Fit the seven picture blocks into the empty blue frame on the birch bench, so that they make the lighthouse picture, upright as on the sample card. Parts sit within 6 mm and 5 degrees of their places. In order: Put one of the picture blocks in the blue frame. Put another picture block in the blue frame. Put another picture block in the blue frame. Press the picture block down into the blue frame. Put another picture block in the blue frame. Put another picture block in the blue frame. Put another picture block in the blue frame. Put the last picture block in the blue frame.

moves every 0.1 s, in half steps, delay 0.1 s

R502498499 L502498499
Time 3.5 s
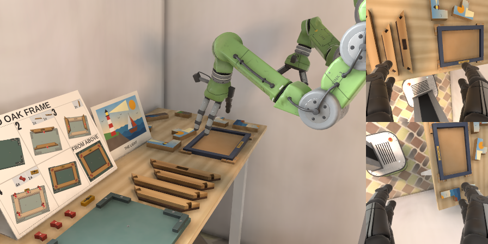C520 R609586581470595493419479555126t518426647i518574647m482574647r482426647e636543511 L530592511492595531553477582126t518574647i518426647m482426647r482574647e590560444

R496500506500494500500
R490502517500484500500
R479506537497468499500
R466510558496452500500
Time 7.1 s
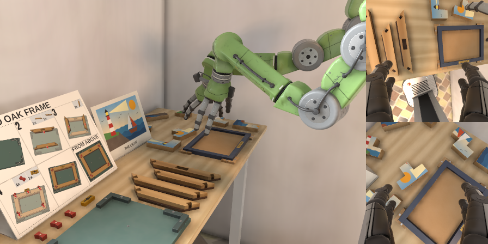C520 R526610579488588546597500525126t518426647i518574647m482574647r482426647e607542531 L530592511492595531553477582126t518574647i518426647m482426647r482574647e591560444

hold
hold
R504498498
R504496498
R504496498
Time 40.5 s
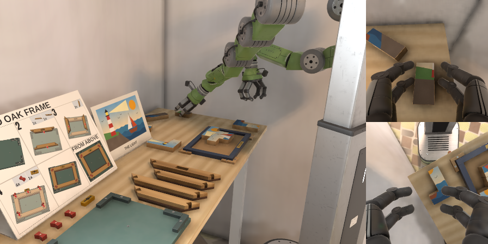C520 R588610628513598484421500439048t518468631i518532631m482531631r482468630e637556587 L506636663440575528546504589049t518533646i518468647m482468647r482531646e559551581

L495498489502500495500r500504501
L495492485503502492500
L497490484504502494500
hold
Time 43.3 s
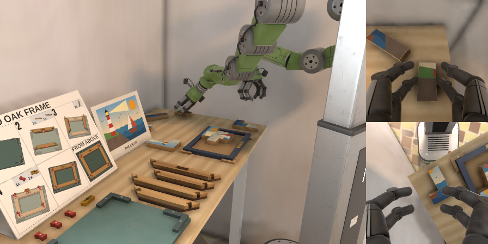C520 R588611629513598484421500439048t518468631i518532631m482531631r482468630e637556587 L505632662443577530547500588049t518533646i518468647m482476650r482526651e560562571

L501444497
L501462497
L501480497
hold
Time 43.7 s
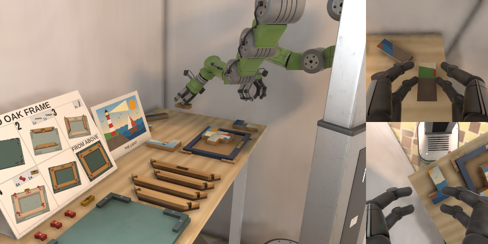C520 R588610628513598484421500439048t518468631i518532631m482531631r482468630e637556587 L506621661443577530547500588049t518533646i518468647m482476650r482526651e560565568

hold
hold
L504498485
L509496470
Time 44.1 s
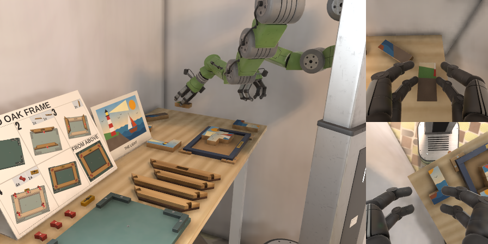C520 R588611629513598484421500439048t518468631i518532631m482531631r482468630e637556587 L505621661443577530547500588049t518533646i518468647m482476650r482526651e560565568

L516496447
L523496427
L527498407
L529498400500498500500
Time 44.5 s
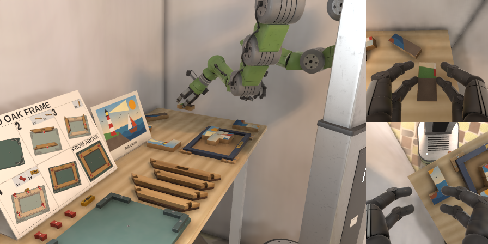C520 R588611629513598483421500439048t518468631i518532631m482531631r482468630e637556587 L510620647443577530547500588049t518533646i518468647m482476650r482526651e564576553

L532500397
L532500397498498501500
L531500395
L533500396498496501500
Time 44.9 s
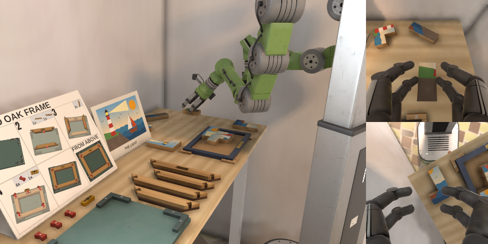C520 R588611628513598484421500439048t518468631i518532631m482531631r482468630e637556587 L516620628443577530546500589049t518533646i518468647m482476650r482526651e568583538

L533500396
L532500397
L531500395
L533502394
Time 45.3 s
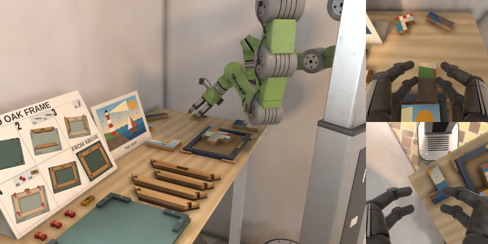C520 R588611628513598484421500439048t518468631i518532631m482531631r482468630e637556587 L523620604443577529545500589049t518533646i518468647m482476650r482526651e575587512

L533502396
L532500397500498500500
L532500397500496500500
L532500397
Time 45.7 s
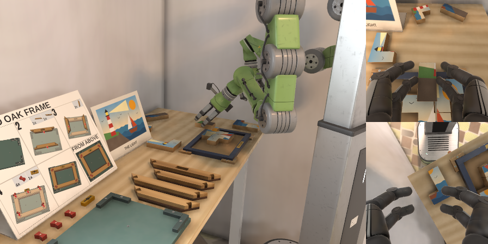C520 R588611628513598484421500439048t518468631i518532631m482531631r482468630e637556587 L530620582443577529544500590049t518533646i518468647m482476650r482526651e578584489

L533502396498498501500
L533502396
L531504401
L528508409500498500500
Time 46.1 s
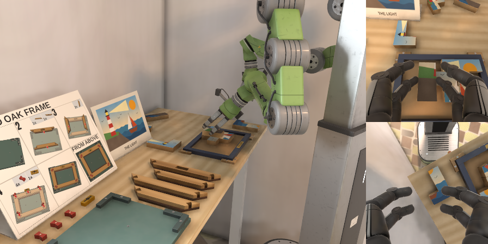C520 R588611628513598484421500439048t518468631i518532631m482531631r482468630e637556587 L537620561442577528544500590049t518533646i518468647m482476650r482526651e577574467

L524514424
L517518445
L511520469
R503500501 L503516488
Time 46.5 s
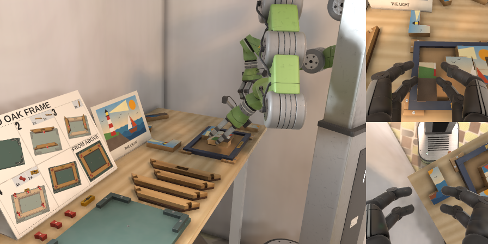C520 R588610628513598484421500439048t518468631i518532631m482531631r482468630e637556587 L540623549442577528543500590049t518533646i518468647m482476650r482526651e570567456

L503510497
hold
hold
hold
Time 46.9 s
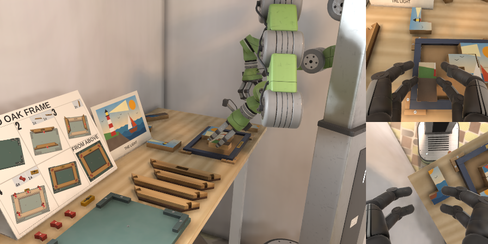C520 R588611628513598484421500439048t518468631i518532631m482531631r482468630e637556587 L540625548442577527543500590049t518533646i518468647m482476650r482526651e568566455

hold
hold
L501500502
L502500504
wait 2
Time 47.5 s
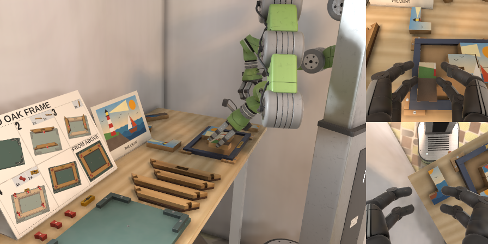C520 R588611628513598484421500439048t518468631i518532631m482531631r482468630e637556587 L540625549442577527543500590049t518533646i518468647m482476650r482526651e568566456

hold
L504504498
L506510498
L504514498
L502516499
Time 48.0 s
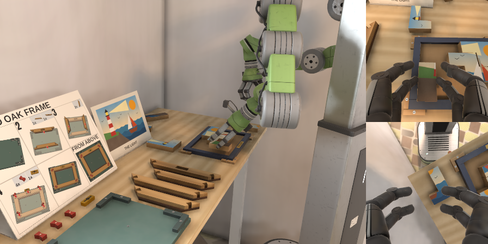C520 R588610628513598484421500439048t518468631i518532631m482531631r482468630e637556587 L541627548442577527543500590049t518533646i518468647m482476650r482526651e567566456

L502516499
L502516499
L503512497
L504508494
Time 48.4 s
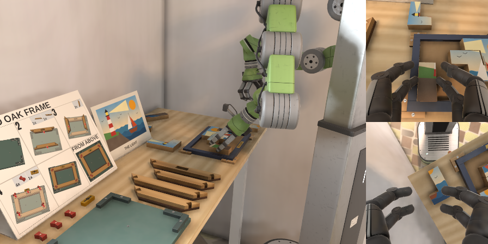C520 R588611628513598484421500439048t518468631i518532631m482531631r482468630e637556587 L541630548442577527543500590049t518533646i518468647m482476650r482526651e567567457

L502506495
L501506497
hold
hold
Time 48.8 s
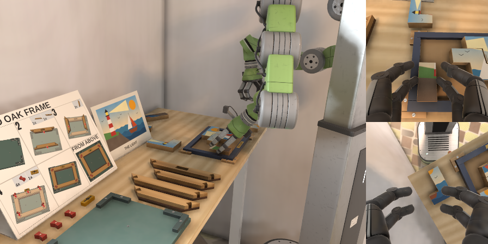C520 R588611628513598484421500439048t518468631i518532631m482531631r482468630e637556587 L541631548442577527543500590049t518533646i518468647m482476650r482526651e566567456

L502502499499500498500m500486500r500509500
Lr500514500
Lm500486500r500515500
Lm500483500r500507500
Lm500485500r500497500
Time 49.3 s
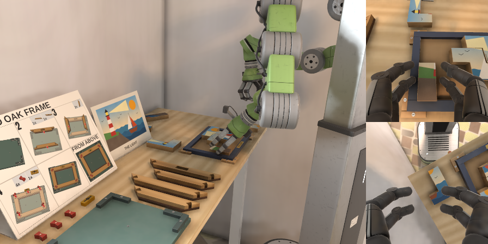C520 R588611628513598484421500439048t518468631i518532631m482531631r482468630e637556587 L541632548442577527543501590049t518533646i518468647m482466650r482539651e567567456

Lm500488501r500493500
Lm500501500r500494499
Lm500508498r500498497
Lm500507498r500501497
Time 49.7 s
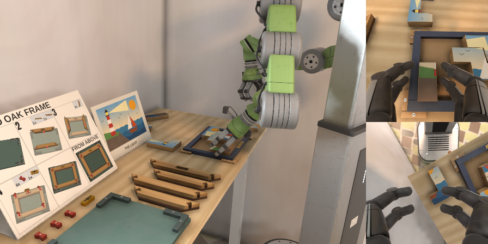C520 R588610628513598484421500439048t518468631i518532631m482531631r482468630e637556587 L541632548443577527543500590049t518533646i518468647m482454650r482534651e567567456

Lm500506498
Lm500504498r500501498
hold
R502500499500498500500 L500496500t500503500i500496500m500501499r500502499
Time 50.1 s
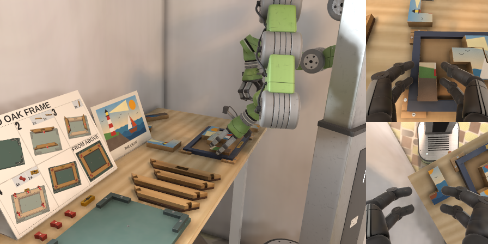C520 R588610628513598484421500439048t518468631i518532631m482531631r482468630e637556587 L541632548443577527543500590049t518533646i518468647m482464648r482534647e567567456

R502500499501490502500 L501490502t500509500i500491500m500494499r500508499
R503500501502478504500 L498480505t500514500i500485500m500488500r500513500
R506500504503458503500 L491470519500496500500t500517500i500482500m500483500r500517500
R507498506503442503500 L481464537500492500500t500513500i500486500m500486500r500514500
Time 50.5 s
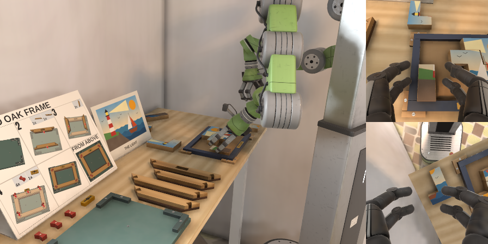C520 R588611629513598486428500430048t518468631i518532631m482531631r482468630e637556587 L540629548443577527543500590069t518543647i518458647m482458647r482542647e568567456

R507498506502430504500 L470466561501490502500
R506500508501424502500e503500492 L455472576501486502500
R503500512500420496500e497506497 L443482586500484500500
R500500511500422489500e491502500 L436492589500484500500
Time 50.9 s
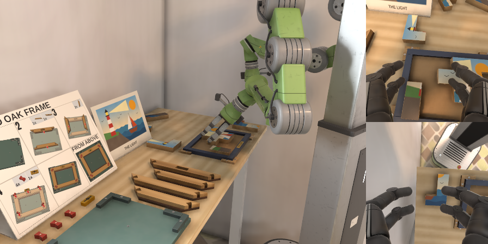C520 R590611631518598496480500402048t518468631i518532631m482531631r482468630e638555585 L531623564440577521533500594090t518553647i518447647m482447647r482553647e580578475

R497498508500424485500e485498500 L431496587500484500500
R496498506503426477500 L427498582501482502500
R495496504508432473500e481496495 L425498578501482502500
R494494501510442472500 L424498577500482500500
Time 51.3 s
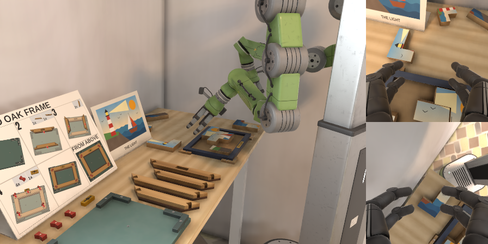C520 R589610633532594511533500406048t518468631i518532631m482531631r482468630e634554584 L515622582438577513521500598090t518554647i518447647m482447647r482554647e578586501

R495496498509458476500 L422498571500482500500
R497498499508472483500 L416496567501482502500
R500498500506486493500 L412498562501484502500
L413498560501484502500
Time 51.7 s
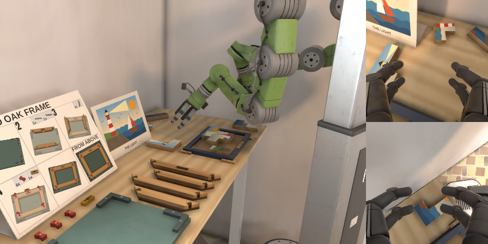C520 R588610634539589524553500415048t518468631i518532631m482531631r482468630e632553583 L500622595436577506510501600090t518554647i518447647m482447647r482554647e572586519

R501498497502500499500 L411500556500484500500
L407500551502484499500
L404504546503484501500
L404506540501484502500
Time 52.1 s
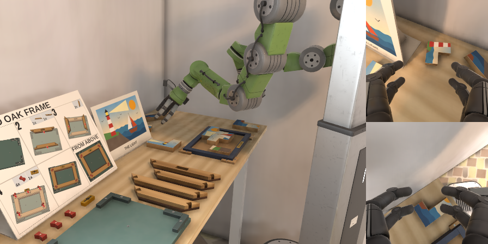C520 R588609634539588525554500416048t518468631i518532631m482531631r482468630e633553583 L480622606436577498498501600090t518554647i518447647m482447647r482554647e560581539

L411514532501486502500
L422518527503488501500
L443518518503490501500
L465514509
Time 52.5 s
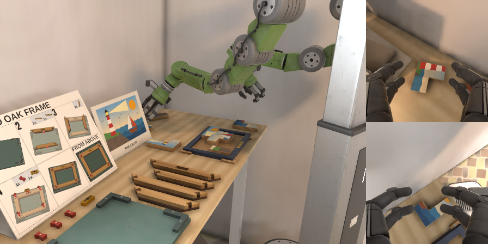C520 R588610634540588525553500416048t518468631i518532631m482531631r482468630e633553583 L461625613436577491487501599090t518554647i518447647m482447647r482554647e546571554

L486510504
hold
hold
L504500498500500500500
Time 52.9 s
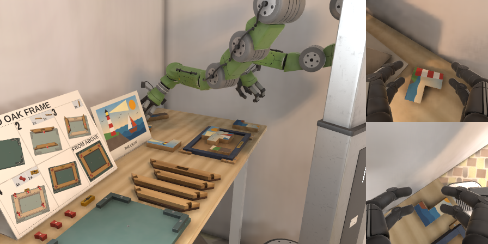C520 R588609633540588525553500415048t518468631i518532631m482531631r482468630e633553583 L458627614436577491486500599090t518554647i518447647m482447647r482554647e542566557

hold
L502498499
hold
hold
R502498499
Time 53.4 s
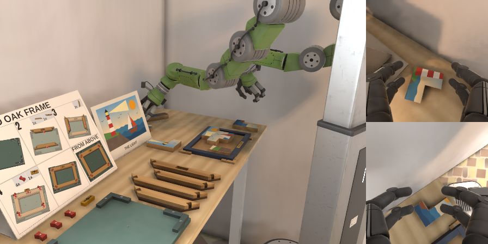C520 R588610634540588525553500415048t518468631i518532631m482531631r482468630e633553583 L458627614436577490485500599090t518554647i518447647m482447647r482554647e542566558

R504494498 L503496497
hold
hold
L502498499
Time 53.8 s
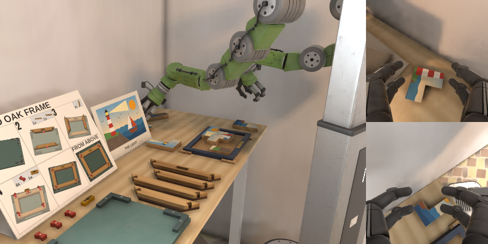C520 R588609634540588525553500415048t518468631i518532631m482531631r482468630e633553583 L458627614436577490485500599090t518554647i518447647m482447647r482554647e542567557

hold
L502502499
L504520498
L503536497502498499500
L503536497
L502524499
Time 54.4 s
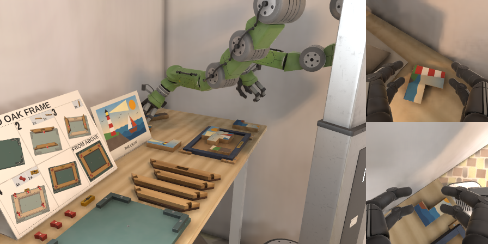C520 R588609634540588525553500415048t518468631i518532631m482531631r482468630e633553583 L458631613437577490485500599090t518554647i518447647m482447647r482554647e542566558

L504512498
hold
hold
hold
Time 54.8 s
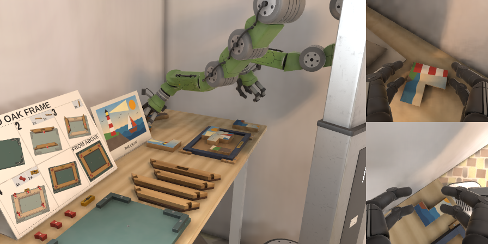C520 R588609634540588525553500415048t518468631i518532631m482531631r482468630e633553583 L458635613437577490485500599090t518554647i518447647m482447647r482554647e541565559

hold
Lm500511500r500489500
Lm500520500r500480500
L502498499m500519500r500481500
Lm500519499r500482499
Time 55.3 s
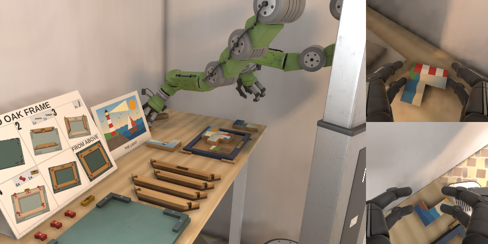C520 R588609634540588525553500415048t518468631i518532631m482531631r482468630e633553583 L458635613437577490485500599090t518554647i518447647m482454647r482547647e541565559

Lm500519499r500481499
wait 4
L501490497
L501478497
L500460500
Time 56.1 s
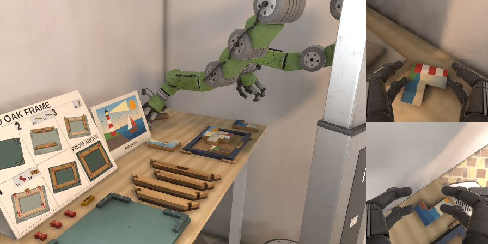C520 R588609634540588525553500415048t518468631i518532631m482531631r482468630e633553583 L458634613437577490485500599091t518554647i518447647m482454647r482546647e541565559

L502448499
L502442499
L503446497
L501456497
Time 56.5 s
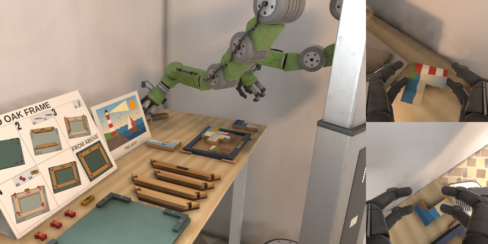C520 R588609634540588525553500415048t518468631i518532631m482531631r482468630e633553583 L458625614437577491485499599091t518554647i518447647m482454647r482546647e542567557

L501470497
L502486499
L502494499
hold
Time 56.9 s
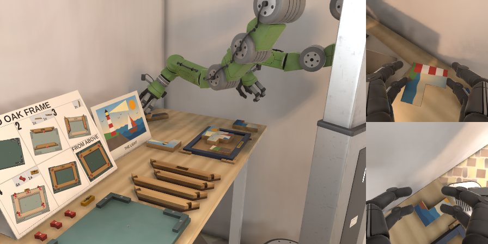C520 R588609634540588525553500415048t518468631i518532631m482531631r482468630e633553583 L458619613437577491485500599091t518554647i518447647m482454647r482546647e543567556

hold
L517498499501494502500
L539498500500486500500
L568498497498474501500
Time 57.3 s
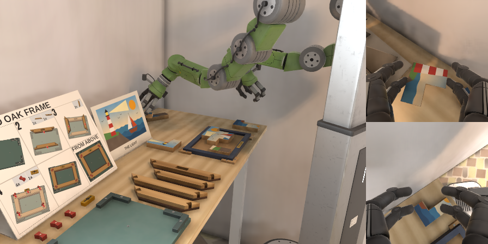C520 R588609633540588525553500415048t518468631i518532631m482531631r482468630e633553583 L462619613437577488480499598091t518554647i518447647m482454647r482546647e544567557

L591496489498462501500
L608498473500450500500
L611498454500444500500
L601498430498440501500
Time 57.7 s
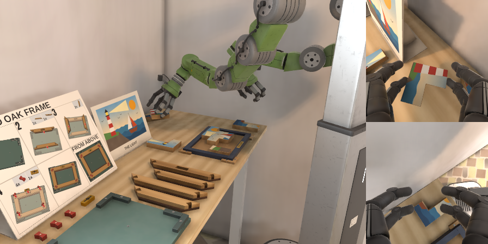C520 R589609634540588525553500415048t518468631i518532631m482531631r482468630e633553583 L479618609443577472455499589091t518554647i518447647m482454647r482546647e550569558

L586500412497440499500
L568500405499444498500
L549500407499452498500
L530500424497466499500
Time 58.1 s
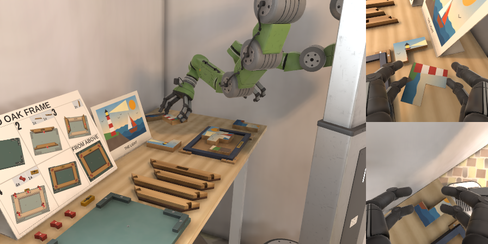C520 R589609634540588525553500415048t518468631i518532631m482531631r482468630e633553583 L497618589460577451422498562091t518554647i518447647m482454647r482546647e556574550

L516500447497478499500
L506500473497488499500
L502500490
hold
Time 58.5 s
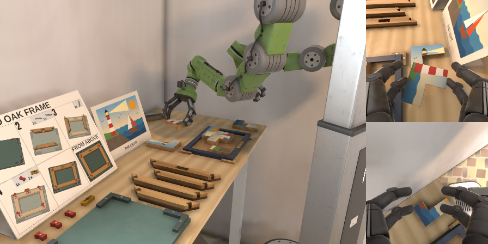C520 R589609634540588525553500415048t518468631i518532631m482531631r482468630e633553583 L499619582465577446416499554091t518554647i518447647m482454647r482546647e557575547

hold
B499499500
B492495499
B479488497
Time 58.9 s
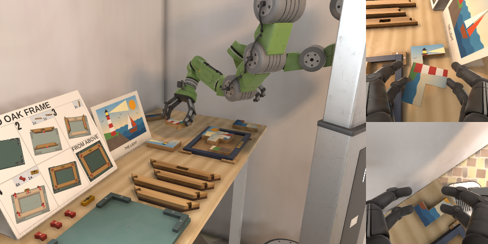C520 R589609634540588525553500415048t518468631i518532631m482531631r482468630e633553583 L500619582465577446416500554091t518554647i518447647m482454647r482546647e557575547

B466481496
B459478495
B462479496
B472484497
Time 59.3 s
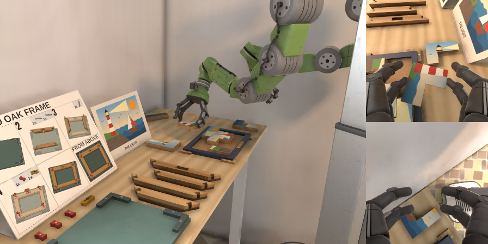C520 R605609627540588525552500415048t518468631i518532631m482531631r482468630e647553577 L515618577464577447416499555091t518554647i518447647m482454647r482546647e570575542

B487492498
hold
hold
hold
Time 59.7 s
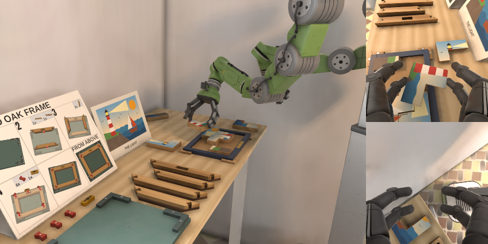C520 R611609626540588524552500415048t518468631i518532631m482531631r482468630e654553574 L520619576464577446417500555091t518554647i518447647m482454647r482546647e577575540

hold
hold
hold
hold
